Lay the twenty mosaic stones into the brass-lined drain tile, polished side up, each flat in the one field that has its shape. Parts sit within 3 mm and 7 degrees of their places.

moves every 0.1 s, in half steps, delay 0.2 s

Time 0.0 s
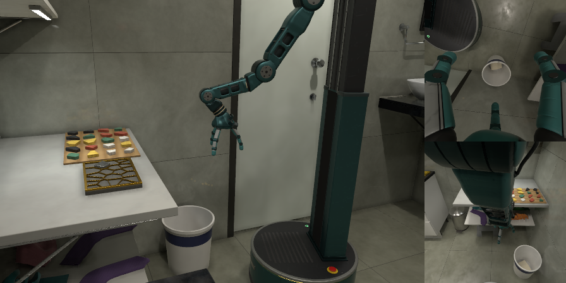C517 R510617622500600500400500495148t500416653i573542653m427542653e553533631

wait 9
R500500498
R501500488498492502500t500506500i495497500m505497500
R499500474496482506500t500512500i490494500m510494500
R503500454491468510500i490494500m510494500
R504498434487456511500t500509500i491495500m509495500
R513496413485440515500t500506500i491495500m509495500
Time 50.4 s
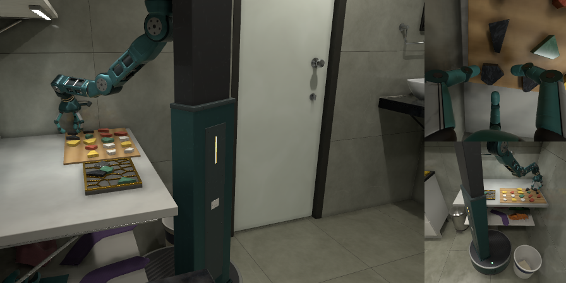C517 R330609656500600501503501400064t500460647i535520646m465520647e391546613

hold
Ri496498493m504498493
Rt500501498i496498496m504498495
Rt500501498i496498497m504498496
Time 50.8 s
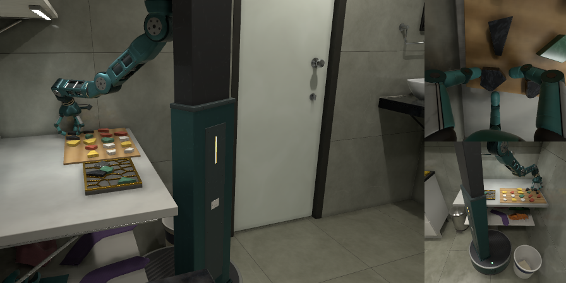C517 R330612657500600501502501400054t500464641i530517641m469518641e391545613

Rt500502497i496498499m504498499
Rt500503497i495497500m505497500
Rt500504498
Rt500504499i496498500m504497500
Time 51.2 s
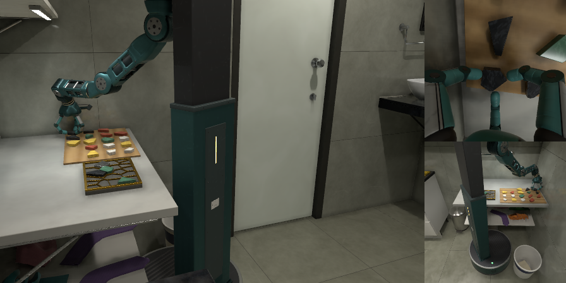C517 R330612657500600501502501400047t500466638i526515636m473515636e391545613

Rt500500501i499499499m501499499
Rt500501500i496498498m504498498
R500498500t500503499i494497496m506497496
R500488500t500504498
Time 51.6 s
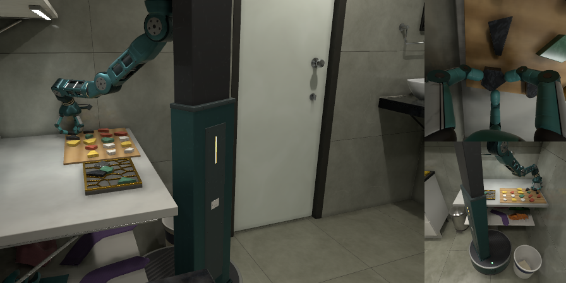C517 R330612657500600501503501400041t500468637i523513637m476514637e391545613

R500474496500504500500t500505497i495497498m506497497
R503456482500524502500t500506496
R506446464502544508500m505497498
R509456452507554524500
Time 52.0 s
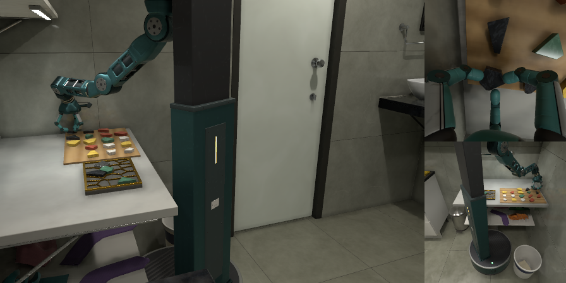C517 R330609656500600501499501400037t500468637i520512635m479512635e391546613

R515470445510556539500i496497498m506497497
R519478443509554553500t500504500i495497498m505497499
R519478441508552567500t500501503i500500503m499501503
R517484455505540558500t500503503i499499503m501500504
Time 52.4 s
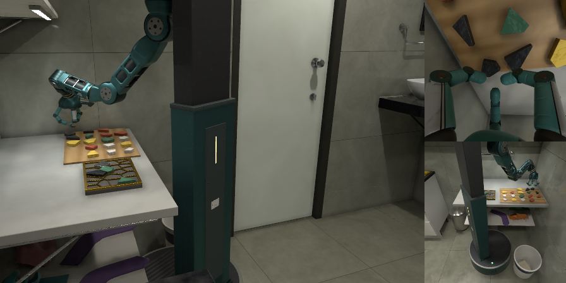C517 R332600646479597509461501408026t500474634i516510634m484509633e397554606

R509494478500518528500t500504502i499499503m501499503
R500500496t500506501i497498501m503498501
R498502502500500500500t500506500i496498500m504498500
Rt500505500i496497500m504497500
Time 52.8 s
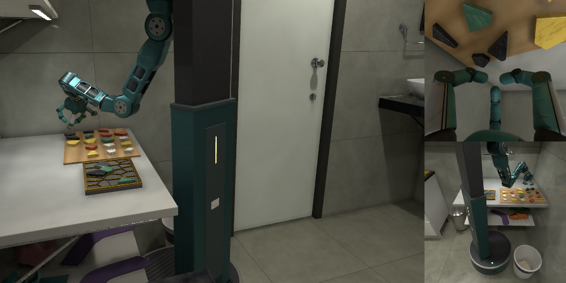C517 R334597638453586520443488419021t500478636i515508637m485509637e412566597

Rt500505500i495497500m504497500
Rt500505500m504497500
Rt500505500i495497500m505497500
Rt500505500i495497500
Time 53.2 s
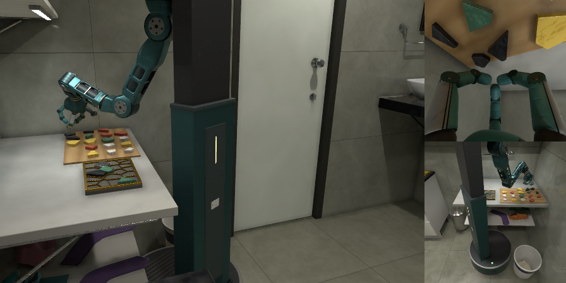C517 R334597639453586520443488419009t500485637i510506637m490506637e412566597

Rt500505500m505497500
R500500502500498498500t500495500i507504499m493504499
R498498506500492492500t500488500i513507499m488507499
R495498514503484482500t500482500i517510499m483510499
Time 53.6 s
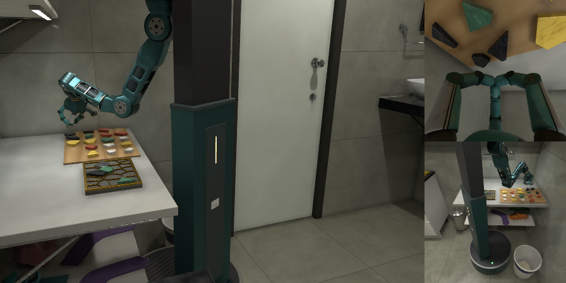C517 R334597639453586520443488419001t500490637i507504638m493504638e412566597

R493498522504472472500t500483501i516509500m485509500
R488500529502460464500
R486502535498450456500
R486508537497446454500t500499500
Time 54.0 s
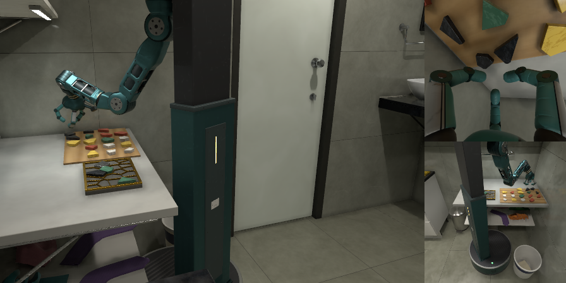C517 R333597642464592515456497410039t500471637i524514637m476514637e407563600

R486522533494448458500t500500499
R490534528494460468500
R493540518493472480500
R498538508497484490500
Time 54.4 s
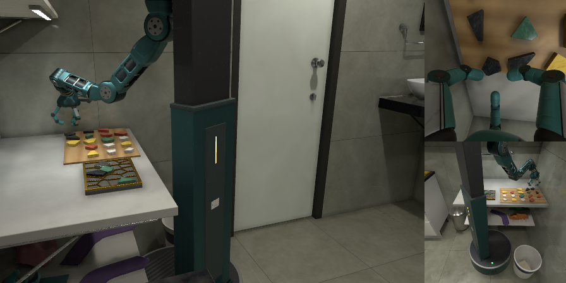C517 R331602650495600502496502400046t500469637i527516637m473515637e394551608

R500528502
R500516500
hold
hold
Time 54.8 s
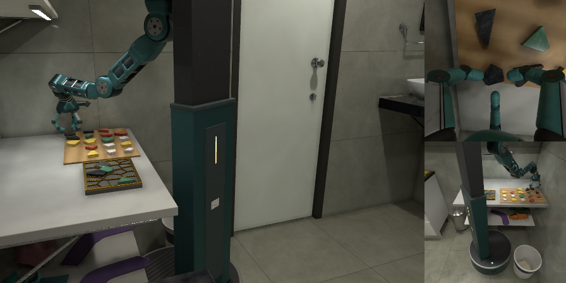C517 R330608651500600500503500400046t500469637i527516637m473515637e393548610

hold
R498510502
R496520502
R498520502
R498516500t500502500i497499500m502499500
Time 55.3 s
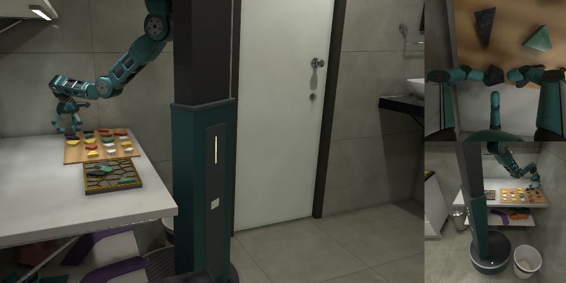C517 R330609651500600500503500400046t500469637i527516637m473515637e393548610

Rt500504500i496497500m504497500
R500502500
Rt500505500i496497500m504497500
Rt500504500i495497500m504497500
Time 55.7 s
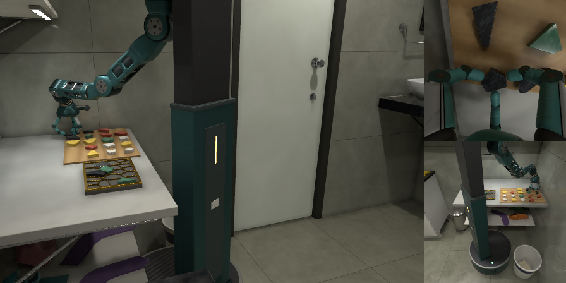C517 R330612651500600500503500400042t500470637i525515637m475515637e392548610

Rt500499500i499500500m501500500
Rt500501499i497498498m504498498
Rt500503497i495497496m506497496
R500500500t500503498
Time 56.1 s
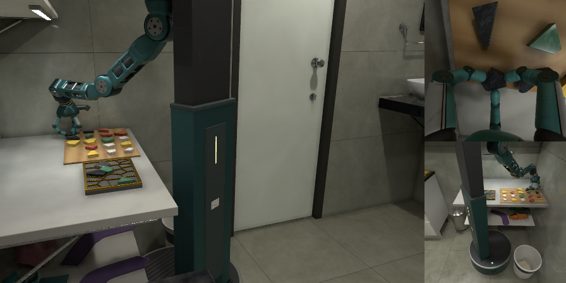C517 R330612651500600500503500400037t500472637i523513637m477513637e392548610

R500488500
R500474498500504500500t500504498
R503458484500522504500i495497498m507496496
R506448468501540510500t500505497i494497497
R509454454507550526500
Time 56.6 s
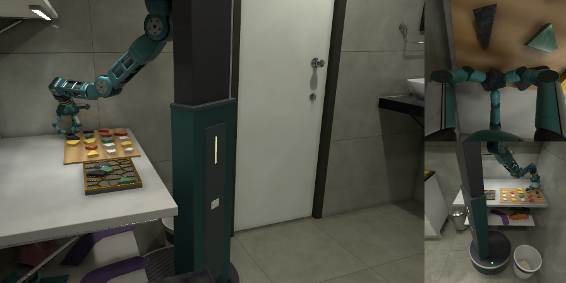C517 R330609651499600500500500400037t500472636i522513636m477513637e392548609

R513466449510556543500
R519476445509556557500
R521478441506552570500
R524482435496550576500
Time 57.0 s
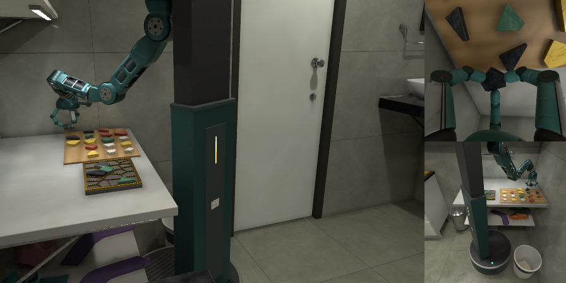C517 R331599641476597509462500407037t500473636i522513636m477513637e403560601

R528484429482550575500m507495495
R530488420464550568500
R537492410449548559500
R543496404433544546500
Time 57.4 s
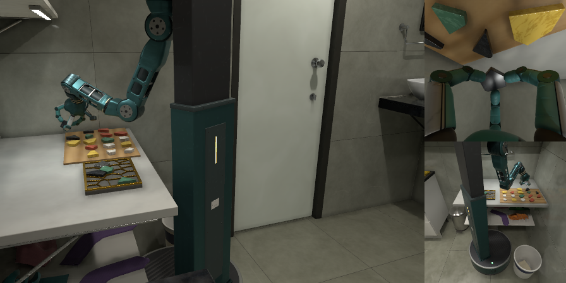C517 R335595629439576521440473425037t500472636i522513636m477513637e420570593

R550498399424540534500
R556498397419536522500
R562500397413534513500
R566502397411532507500
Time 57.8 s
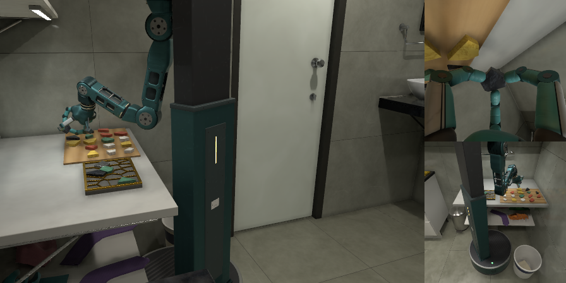C517 R343594608420558516440426471037t500472636i522513636m477513637e438575589

R572502400412532501500
R577500404412532491500m507494495
R581500408413530481500m507494495
R583502414418532469500m507494495
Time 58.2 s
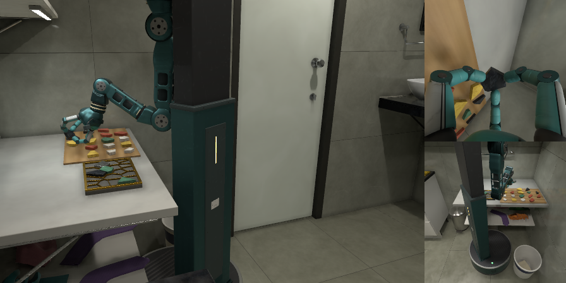C517 R357594586419558500446424536037t500472636i522513636m477513637e453577587

R585504419424536460500m507494495
R582506426437538450500m507494495
R578508436449538441500m507494495
R573510444463540438500m507494495
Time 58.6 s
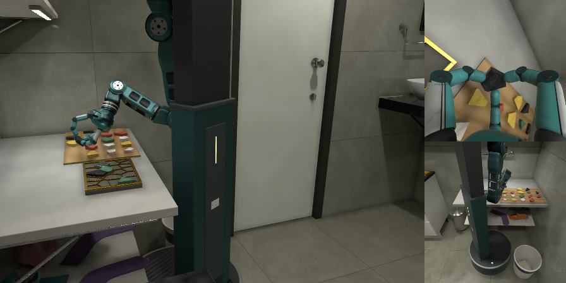C517 R375594567430569483452471583037t500472636i522513636m477513637e468575586

R565512453479538439500m507494495
R558514461493538442500i495496497m507494495
R554516465505538444500i495496497m507494495
R550518469511536451500i495496497m507494495
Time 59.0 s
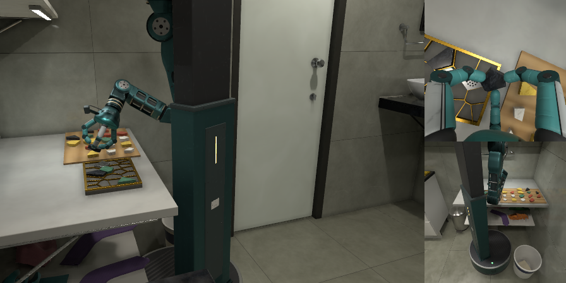C517 R392597554458588478476512596037t500472636i522513636m477513636e472574589

R543518474516534457500i495496497m507494495
R539518478516532467500i495496497m507494495
R539518482511530479500i495496497m507494495
R533518488507522488500i495496497m507494495
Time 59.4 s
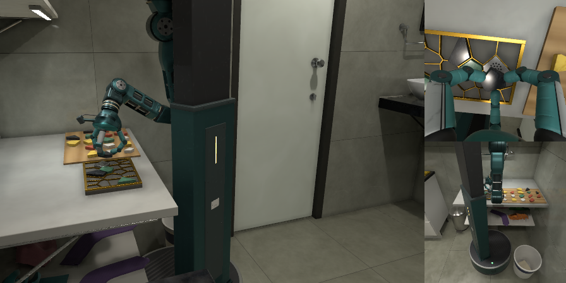C517 R403601548489599493508508599037t500472636i522513636m477513636e465575593

R520518495502512496500i495496497m507494495
R508512498500506498500i495496497m507493495
Ri495496497m507493495
Ri495496497m507493495
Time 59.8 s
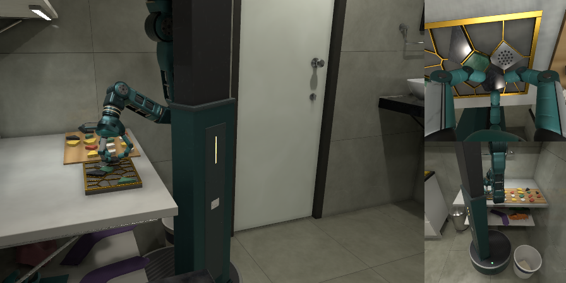C517 R410605545499600500524500597037t500472636i522513636m477513636e465575596

R500500500m507493495
Rm507493495
R502506500500498502500m507493495
R500514500502498506500i495496498m507493495
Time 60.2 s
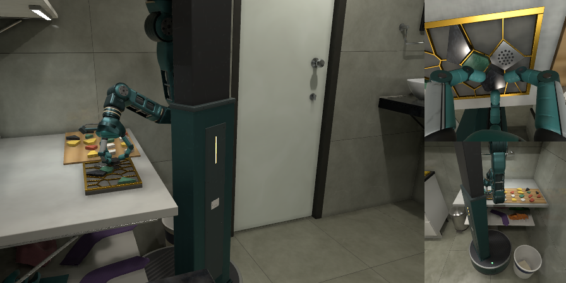C517 R410606545500600500525500597037t500472636i522513636m477513636e465575596

R500516500i495496498m507493495
R502514500i495496498m507493495
R502510500i495496497m507493495
R502508500i496496498m506494496
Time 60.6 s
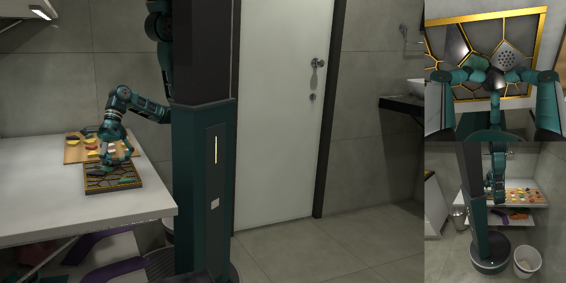C517 R410608545498600501524500597037t500472636i522513637m477513636e467575598

R500504500t500502499i498498499m503497498
R500502500t500499500i501500500m499500500
hold
R500498500t500498500i502501500m498501500
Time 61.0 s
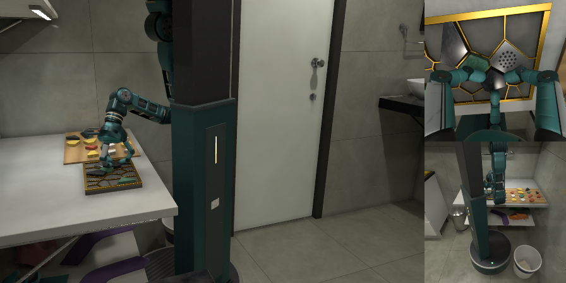C517 R411610545497600500524500597037t500472636i522513637m477513637e467575598

Rt500497500i503502500m497502500
Rt500497500i504502500m497502500
hold
hold
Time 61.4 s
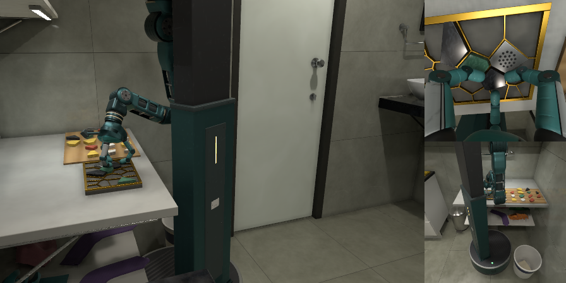C517 R411610545497600500524500597040t500471636i524514637m476514637e467575598

R498486502500498500500
R492474504498494502500t500501501i497498500m503498500
R469470510496484506500t500503501i495497500m505497500
R447472517493470512500
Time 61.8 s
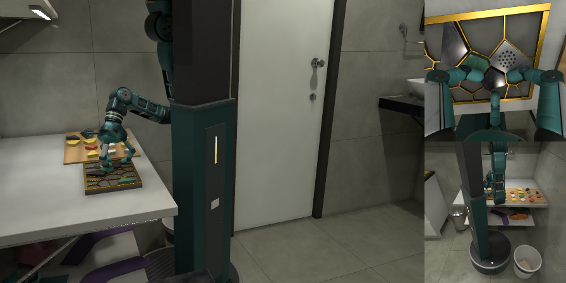C517 R411609546497600500524500597045t500469636i526515637m474515637e467575598

R432476526488462527500t500505500
R430478534486460541500t500503499i498499499m502499499
R432480540489462549500t500501500i500500499m501500500
R429484544495462556500t500500499i498499499m502499499
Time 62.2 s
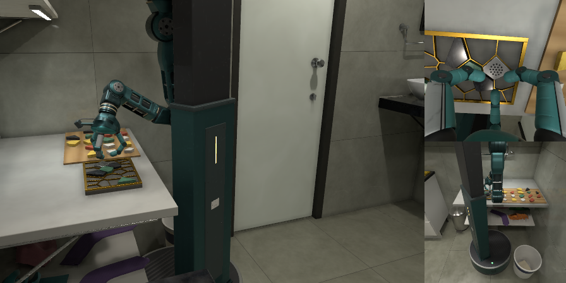C517 R400603549487599493504508600036t500472637i522513637m478513637e464576592

R427488550507464558500t500502499i496498498m504498498
R425488558519464561500t500502500i500500501m499500500
R420490568533466558500i501501501
R418490578545468553500t500500501
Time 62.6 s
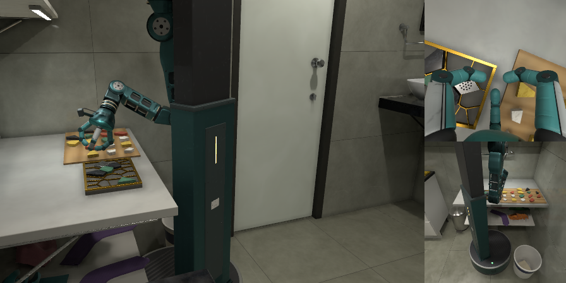C517 R384599558454587481473506596032t500474636i520512636m480512636e467575588

R419492586556470543500
R423494592562472533500
R429498596567474522500
R434498601569478512500
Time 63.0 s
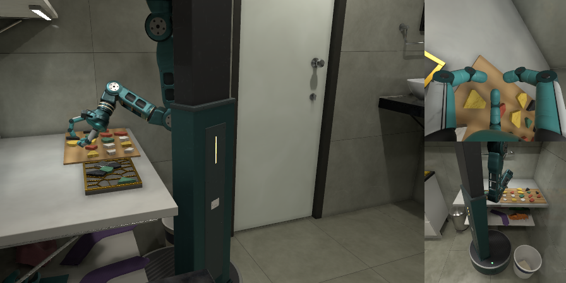C517 R367596575427568490455465582033t500475637i521512637m479512636e461576586

R440498605570478504500
R446498607570478498500
R452498612571478492500
R460498614569478486500
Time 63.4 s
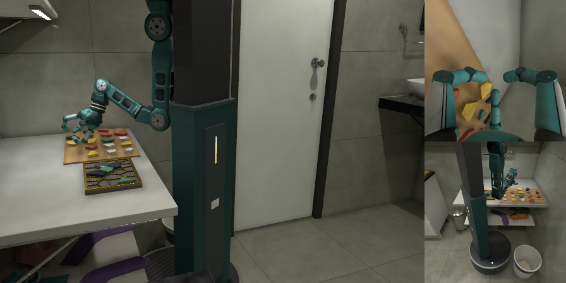C517 R352596597421560506448427545033t500475637i521512637m478512636e447576589

R468498616569476478500
R474498617568474472500
R481500619564468461500
R489502620559464451500
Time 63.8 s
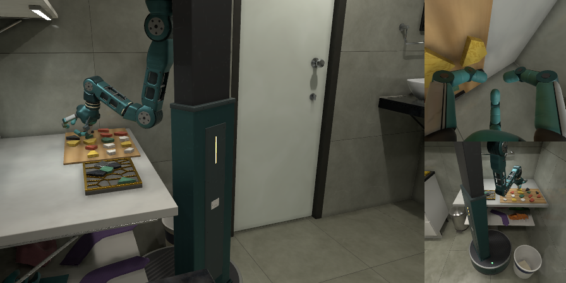C517 R344596622424561523437423495033t500475637i521512637m478512636e434575592

R496504610543458440500
R503508596528456429500
R506514580508454424500
R504518564490456423500
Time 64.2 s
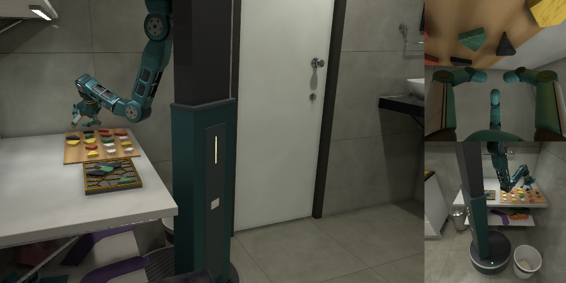C517 R342597648440574530424459450033t500475637i521512637m478512636e421570599

R505518546482464433500
R506520532479470447500
R509522527482472463500
R509522523487472475500
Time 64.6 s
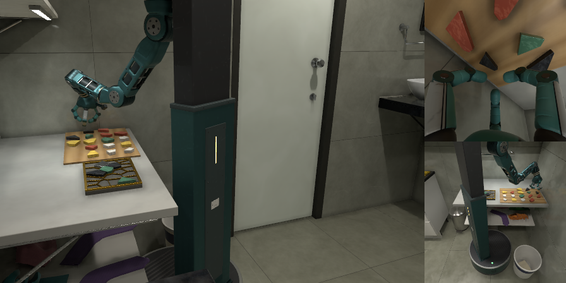C517 R345602662480597513432496427033t500475637i521512637m478512636e402556612

R507522514493478488500
R504520506498488496500
R502514502500496500500
hold
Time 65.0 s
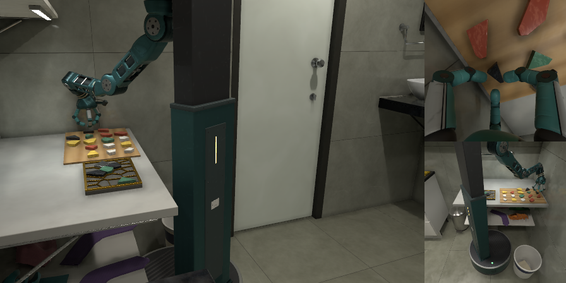C517 R347606666500600500447500415033t500475637i521512637m478512636e396547619

hold
hold
R500498500
Re500510500
R500498500e500522500
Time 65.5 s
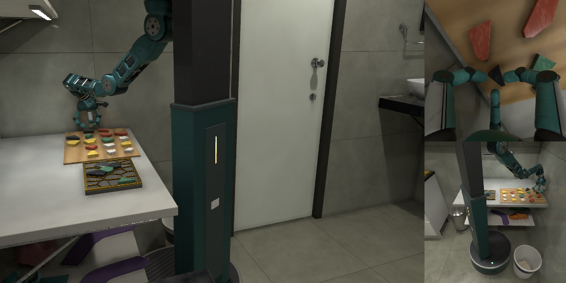C517 R347608666500600500449500414033t500475637i521512637m478512636e396548619

Re500530500
Re498530500
R500500500e498528500
Re498522502
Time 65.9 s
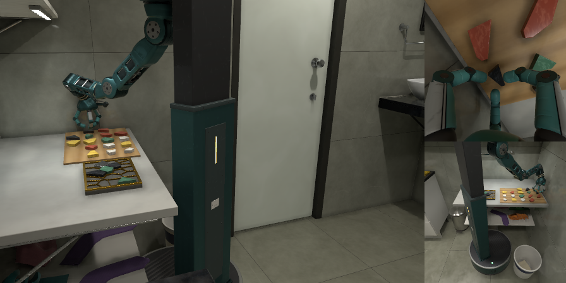C517 R347608666500600500449500414033t500475637i521512637m478512636e396552619

hold
hold
hold
R500502500
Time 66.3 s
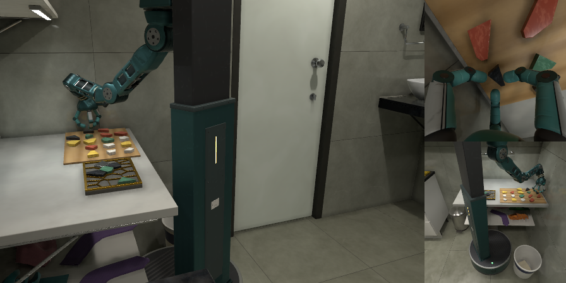C517 R347608666500600500449500414033t500475637i521512637m478512636e396556619

hold
hold
R500490500500504500500t500501500i499500500
R500480500498510498500t500503499i496498498m503498499
R498478502496524496500t500502500i499499500m502499501
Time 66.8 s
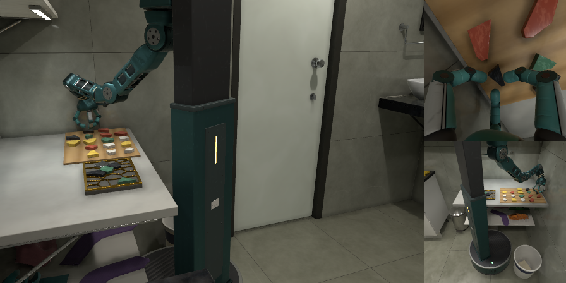C517 R347608666500600500449500414033t500475637i521512637m478512636e396556619

R498486502492538496500t500502499i498499499m502499499
R498506502492534496500t500500501i501500501m500500501
R498522500494524496500
R500524500498514498500
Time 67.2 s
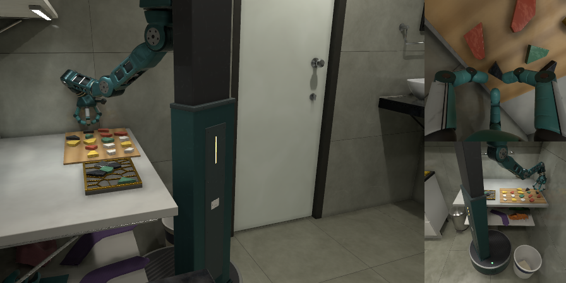C517 R347605666502600496432498426028t500478636i519511636m480511636e392550622

R500518500
hold
hold
R500500500
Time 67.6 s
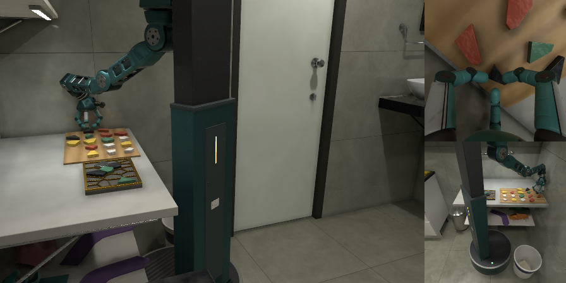C517 R347609666503600494426498432029t500477637i520511637m480512637e389544624

hold
R500502500
R502510498506502502500
R506514496512502505500
R506516496
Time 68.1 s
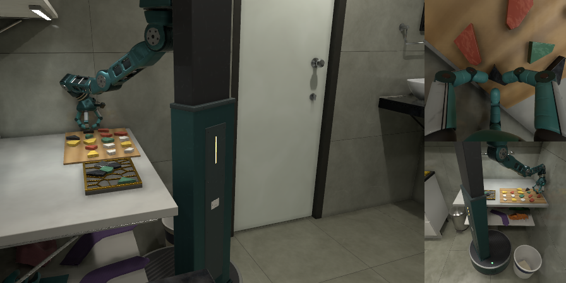C517 R347610666502600495426498432029t500477637i520511637m480512637e389544624

R502510498504500502500t500503500i497499500m503498500
R500506500t500505500i496497500m505497500
Rt500505500
Rt500505500i495497500m505497500
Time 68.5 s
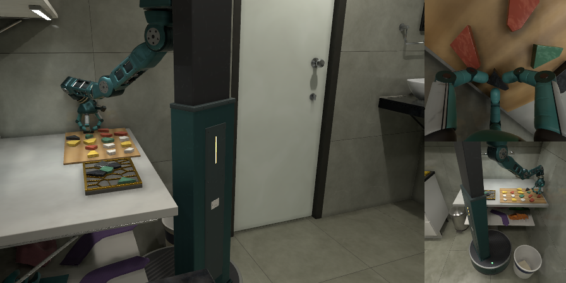C517 R348612666500600500426500433027t500479637i519511637m481511637e392550622

Rt500500499i499499499m502499499
Rt500502497i496498497m504497496
Rt500503496i494496495m507496494
Rt500505497i493496495m508496494
